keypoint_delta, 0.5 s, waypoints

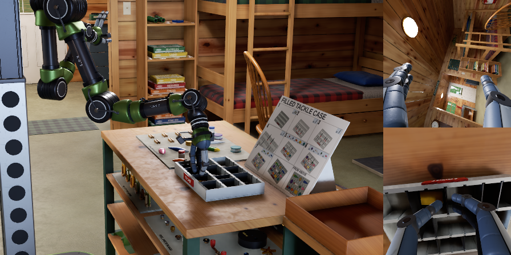R 36 662 1894, -2 100 5, -36 -5 93, 17, tips 0 -18 145, 12 17 147, -12 17 147. L -421 285 2961, 35 -29 89, 10 96 27, 126, tips 0 75 145, 12 -74 147, -12 -74 147. Base. Camera 718, 0 26 97, 100 -1 0

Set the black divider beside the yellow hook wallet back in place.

R499516500495499517507501485t500509500i500491500m500491500 L500500500500500500500500500i500500500m500500500 B500500500
